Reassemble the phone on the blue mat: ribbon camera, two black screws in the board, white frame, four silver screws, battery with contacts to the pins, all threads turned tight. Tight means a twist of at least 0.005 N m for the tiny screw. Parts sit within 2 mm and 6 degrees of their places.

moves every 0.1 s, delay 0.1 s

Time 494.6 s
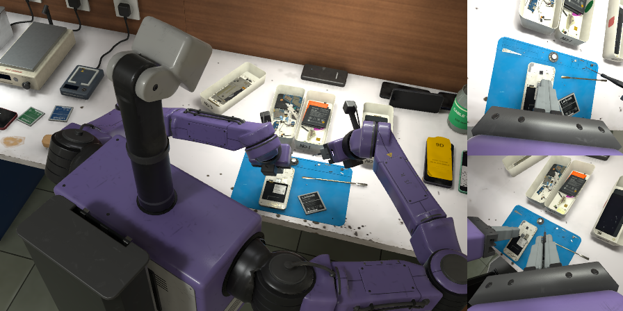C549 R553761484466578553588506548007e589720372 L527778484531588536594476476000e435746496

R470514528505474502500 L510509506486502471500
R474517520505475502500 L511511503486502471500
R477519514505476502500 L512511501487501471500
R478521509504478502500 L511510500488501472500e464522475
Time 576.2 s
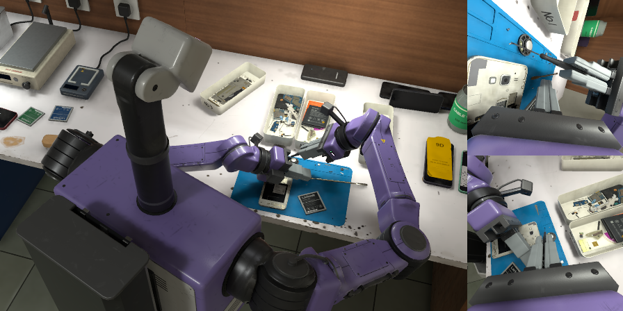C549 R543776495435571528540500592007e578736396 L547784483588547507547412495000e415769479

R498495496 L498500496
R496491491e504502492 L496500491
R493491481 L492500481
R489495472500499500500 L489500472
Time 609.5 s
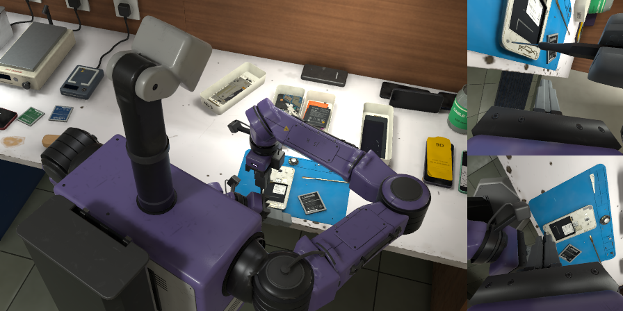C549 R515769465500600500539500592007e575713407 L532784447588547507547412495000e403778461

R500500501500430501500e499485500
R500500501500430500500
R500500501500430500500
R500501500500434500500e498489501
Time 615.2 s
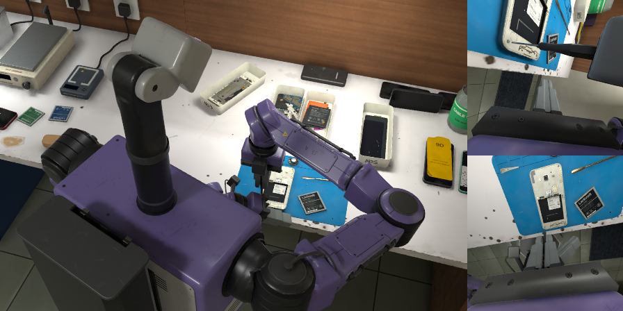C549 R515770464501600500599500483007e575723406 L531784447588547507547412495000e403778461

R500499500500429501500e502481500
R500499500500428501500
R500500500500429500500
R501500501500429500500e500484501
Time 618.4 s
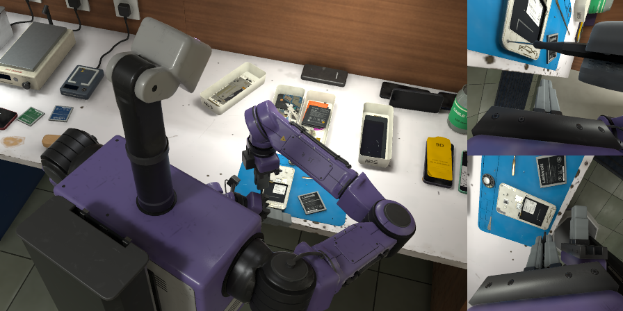C549 R514771465501600500520500402007e572732406 L531784447588547507547412494000e403778461

R500505501500573501500
R500505501499573500500
R500505501500573501500e487526498
R501505501500573501500e486526497
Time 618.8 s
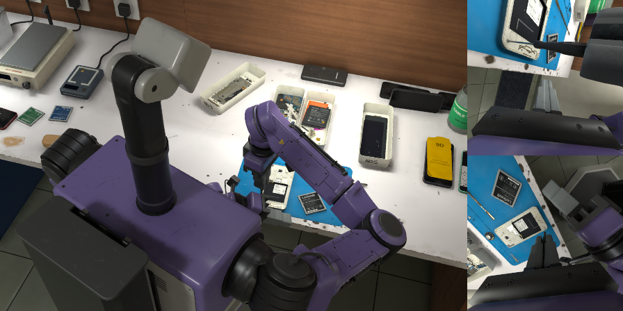C549 R514771465501600500437501422007e569739406 L531784447588547507547412494000e403778461

R501505500500573501500e486526496
R501505500500569501500
R500505500500549501500
hold
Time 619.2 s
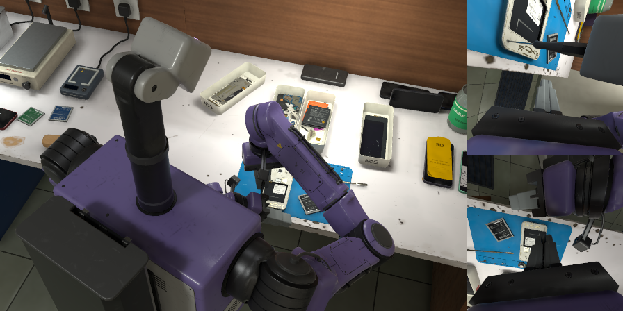C549 R515771465500600500400500497007e565747405 L531784447588547507547412494000e403778461

hold
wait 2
R500501500
R500497500
R500496500499494500500
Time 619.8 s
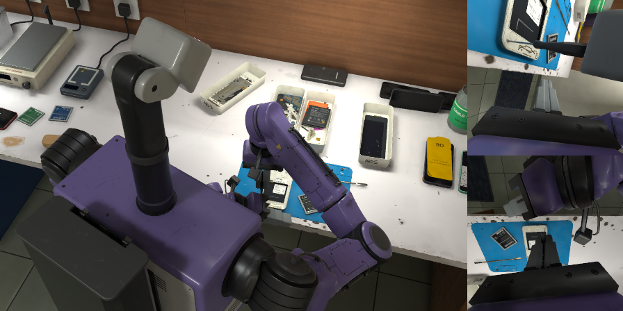C549 R515771465500600501400500510007e564748405 L531784447588547507547412494000e403778461

R499495500500485500500
R499497500500466500500
R499498500500448500500
R500499500500435500500
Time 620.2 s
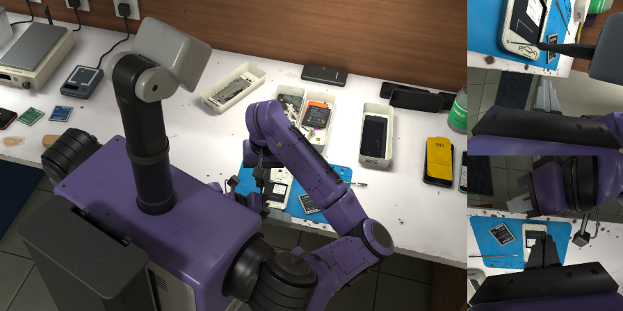C549 R514769465500600500400500493007e565747406 L531784447588547507547412495000e403778461

R499499500500430500500
R500500499500430500500
R499500499500430500500
R500500499500430500500
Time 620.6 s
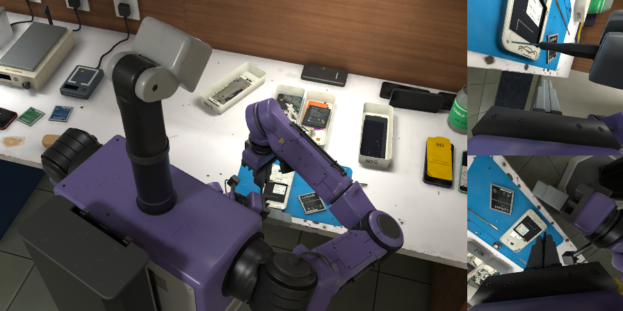C549 R514769465500600500436500423007e569740406 L531784447588547507547412495000e403778461

R500500499500429500500
R500499499500429500500
R500499499500429501500
R500499499500430501500e507481499
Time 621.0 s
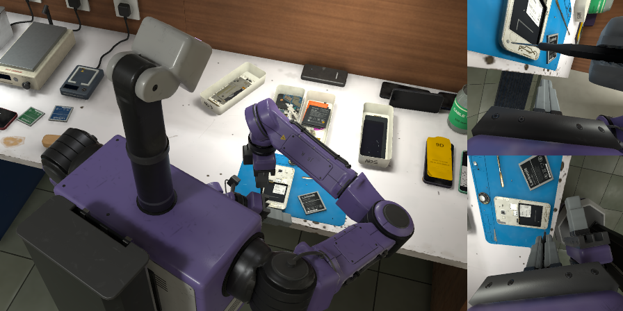C549 R514769465501600500517500401007e572732407 L532784447588547507547412495000e403778461

R501500499500430501500
R501500499500430500500
R501500500500429500500
R501500500500429500500
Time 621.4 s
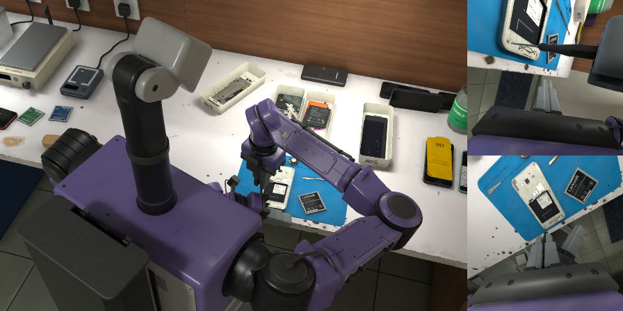C549 R514769464500600500585500448007e574725406 L532784447588547507547412495000e403778461

R501500500500429500500e503484499
R501500500500430501500
R501500500500430501500
R501500501500430501500
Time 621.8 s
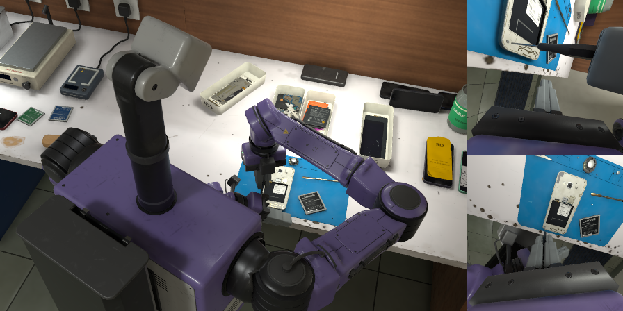C549 R515769464500600500595500531007e575718406 L532784447588547507547412495000e403778461

R500501501501433500500
R500502501500453500500
R500503500500480500500
R500503500500518500500
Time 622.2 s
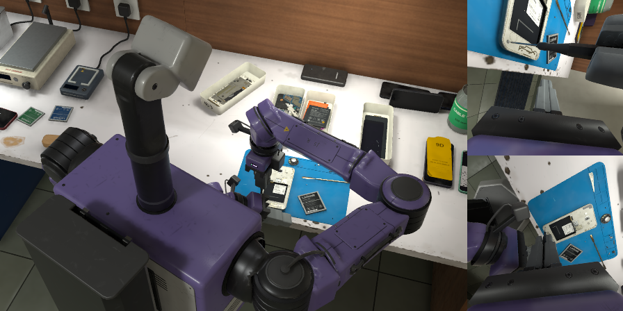C549 R515770464500600500545500589007e576712406 L531784447588547507547412495000e403778461

R499503499500547500500e500517499
R499502499500565500500 Le501502500
R499501499500571500500
R499501499500572500500
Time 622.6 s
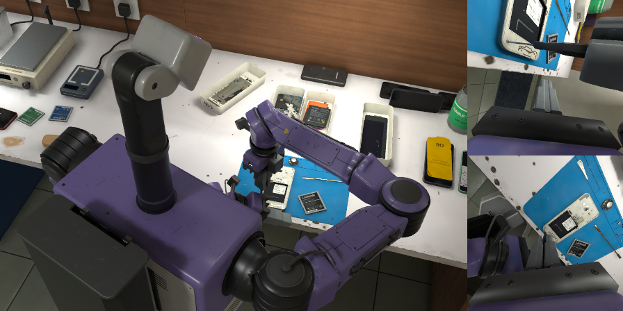C549 R515771464500600500576500565007e576716406 L531784447588547507547412495000e403777461

R499501500500572500500
R499501500500573500500
R499501500500573500500
R499501500500573501500
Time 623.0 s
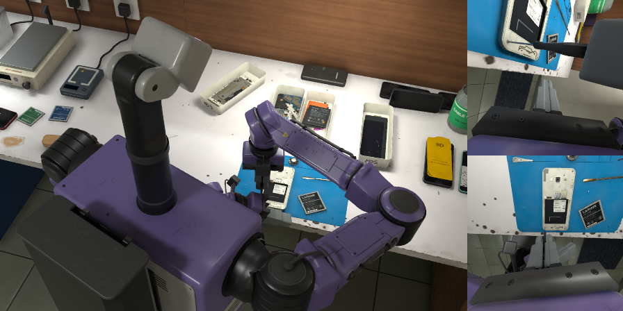C549 R515771464500600500599500483007e575723406 L531784447588547507547412495000e403778461

R499502500500572501500e494525499
R500503501500572501500
R499504501499572500500
R500504501499573500500
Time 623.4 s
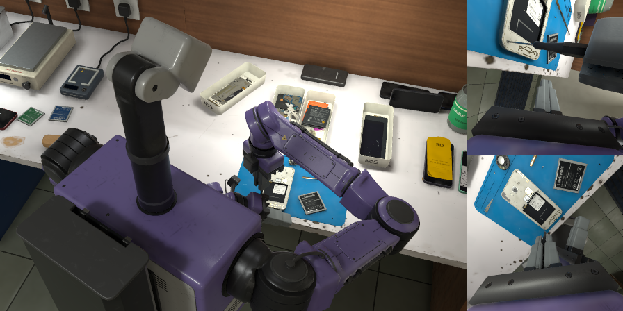C549 R514771464500600501550501413007e573730406 L531784447588547507547412495000e403778461

R500505501499573500500
R500505501500573501500
R500505501500572501500
R500505500500572501500
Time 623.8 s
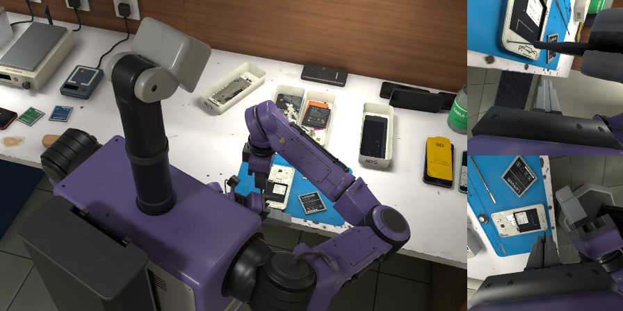C549 R514771465500600500464500407007e570737406 L531784447588547507547412494000e403778461

R501505500500572501500e486526497
R501505500500573501500
R501505500500569501500
R500505500499549501500
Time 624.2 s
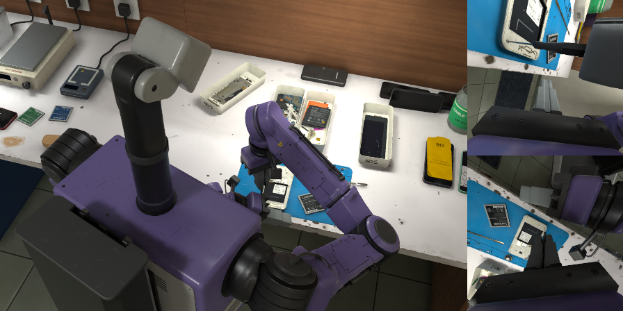C549 R515771465500600500405500467007e566745405 L531784447588547507547412494000e403778461

hold
R500505500499507500500
hold
R500505500
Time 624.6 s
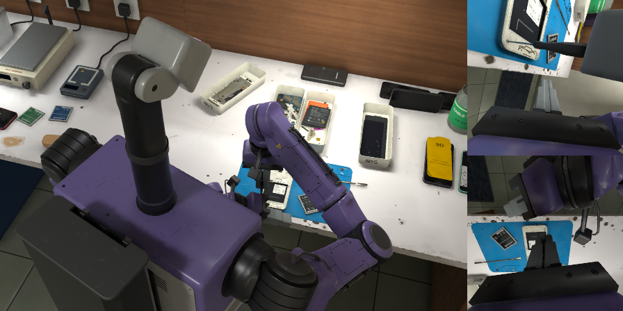C549 R515771465500600500401500510007e564748405 L531784447588547507547412494000e403778461

R500504500
R500502500
R500499500
R500496500
R500494500500495500500
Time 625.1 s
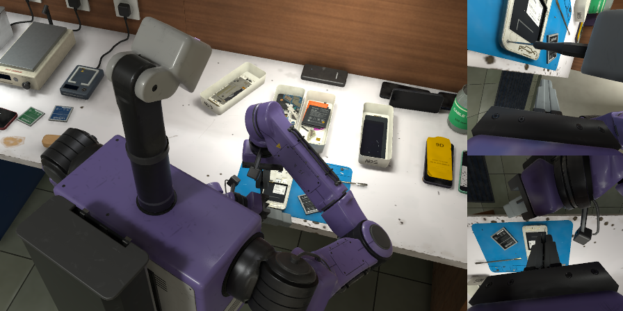C549 R515771465500600500401500511007e564748405 L531784447588547507547412495000e403778461

R501493503500477500500 L501500503
R503494507500456500500 L503500507
R504496511500441500500 L505500511
R505497513500435500500 L506500513
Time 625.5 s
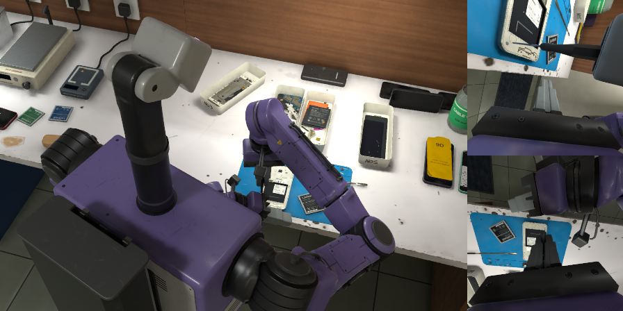C549 R515769466500600500401500487007e565745407 L532784448588547507547412495000e404778462

R507498516500434501500 L507500516
R509498519501434501500 L508500520
R512499521503435503500 L509500522
R515500520506435506500 L509500523
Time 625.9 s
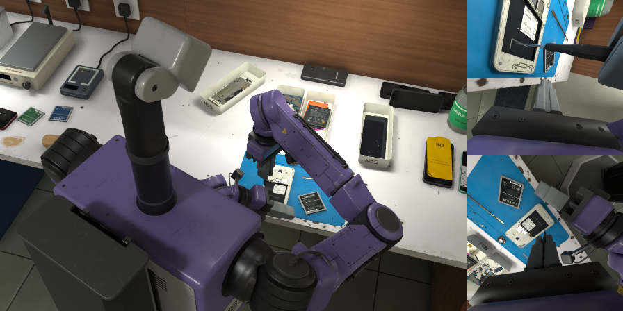C549 R517768471500600499439499420007e568737409 L534784454588547507547412495000e405777465

R518501519509435509500 L509500523
R520501518513434511500 L510500523
R520501518516435511500e512504483 L510500523
R520502518519435510500 L510500524
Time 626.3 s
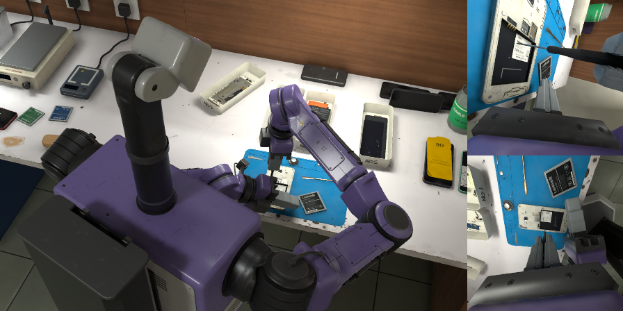C549 R523768478489599505514506401007e572734406 L538784462588547507547412494000e408775470

R520503519522436508500 L510500523
R520503519525437507500 L509500523
R520504519528439506500 L509500523
R520504518530440505500 L509500523
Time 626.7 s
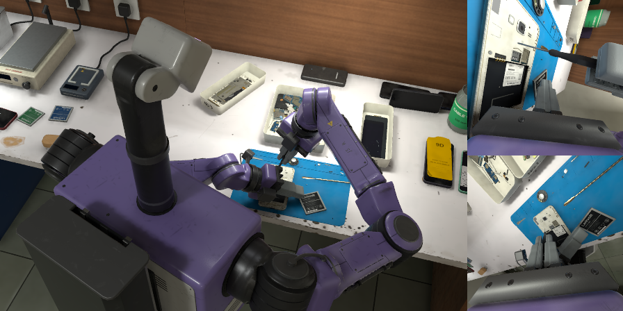C549 R530769485471595513577531444007e575734401 L541784470588547507547412495000e410773474

R520505519533441503500e501507493 L510500523
R519505519536442502500 L510499523
R518506519539444501500 L509500522
R518507517541446500500 L508500521
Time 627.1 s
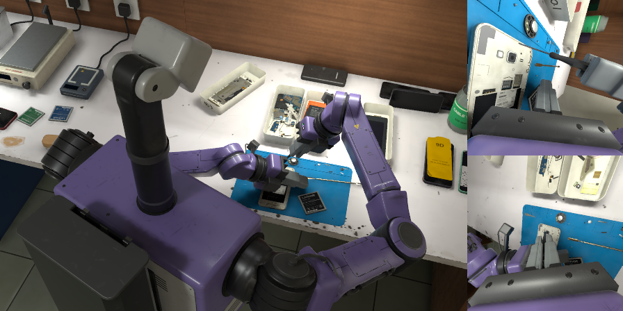C549 R537770491453586520588542522007e576736398 L545784478588547507547412495000e413770478

R516508514544448498500 L507500517
R513510511544452498500 L506500513
R509510507532467498500 L504500509
R505508505517483499500 L502500506
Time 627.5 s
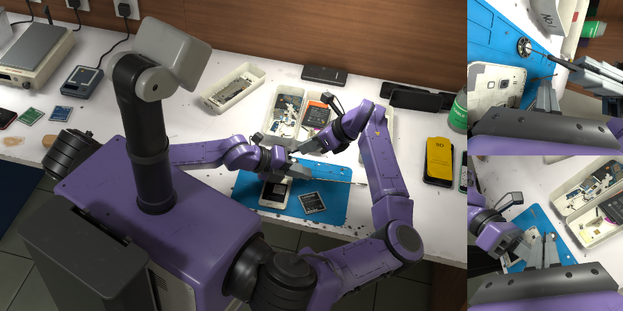C549 R543773497439574527552513584007e575738398 L547784485588547507547412495000e415768480

R502504503 L501500503
hold
hold
R500500500
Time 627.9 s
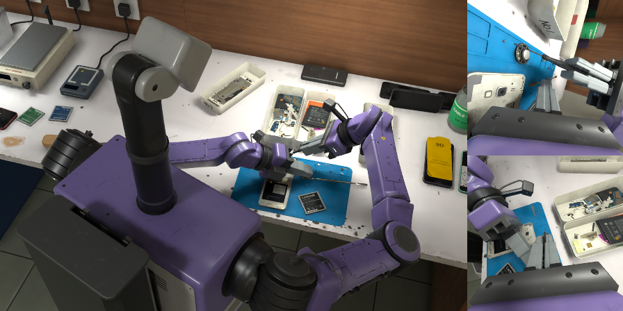C549 R544775498435571528539499592007e574739399 L548785486588547507547412494000e416768481

hold
R500500500
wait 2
R498501500
R496503500
R495504500
R495505499
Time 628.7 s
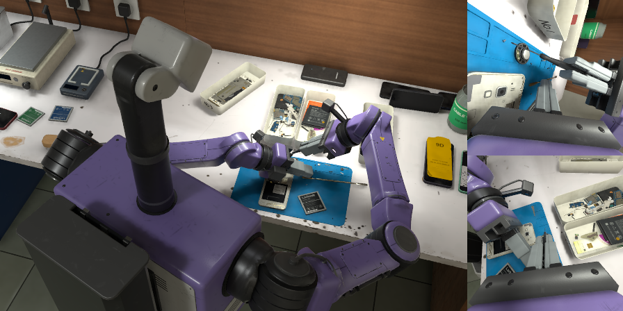C549 R543776498435571528539499592007e574739399 L548785486588547507547412495000e416768481

R497504499
R499504499
hold
R501502501
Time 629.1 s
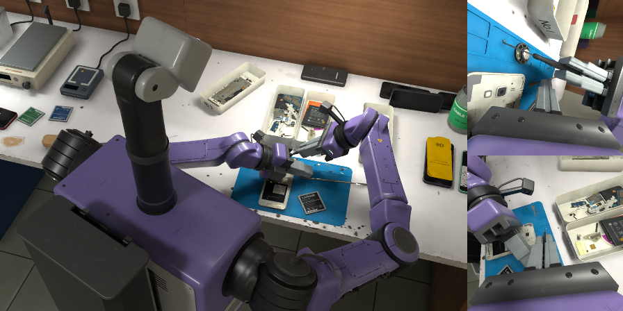C549 R542777498435571528539499592007e574740399 L548785486588547507547412495000e416768481

R501501501
R501500501
R501499500
R501499500
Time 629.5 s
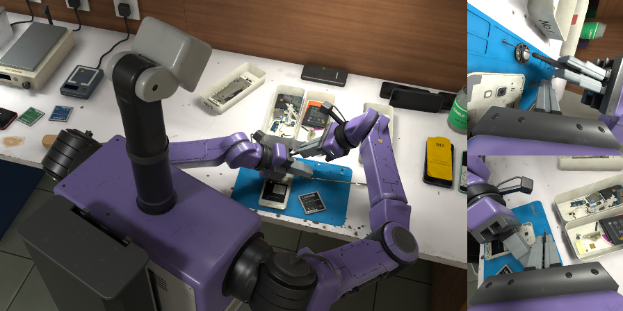C549 R543778498435571528539499592007e574740399 L548785486588547507547412495000e416768481

R501499500
hold
R500498500
R500496500
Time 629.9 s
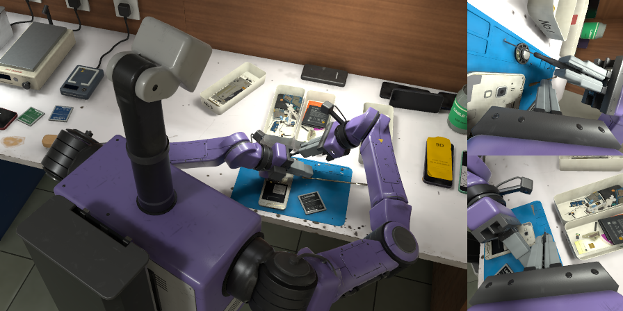C549 R543778498435571528539499592007e574740399 L548785486588547507547412495000e416768481

R500495500
R500495500
hold
R500498500
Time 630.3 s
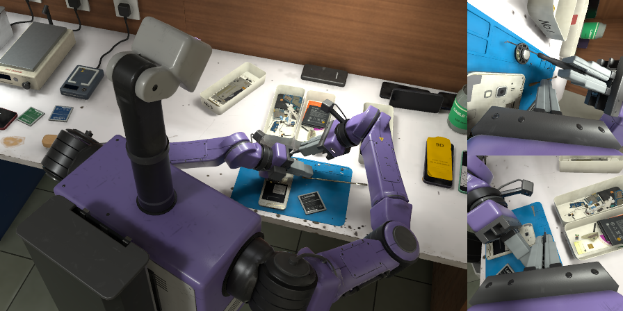C549 R543776498435571528539499592007e574739399 L548785486588547507547412495000e416768481

hold
hold
hold
hold
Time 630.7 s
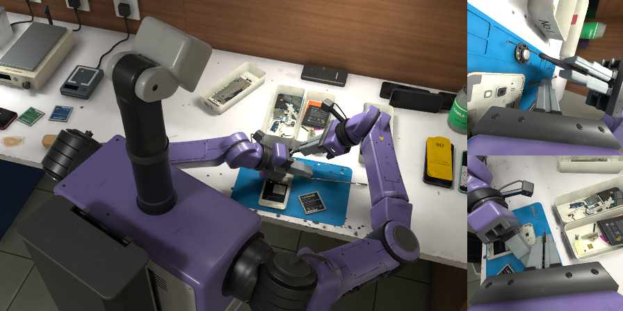C549 R543776498435571528539499592007e574739399 L548785486588547507547412495000e416768481

hold
hold
R502495495 L502499496
R506491489 L505499490
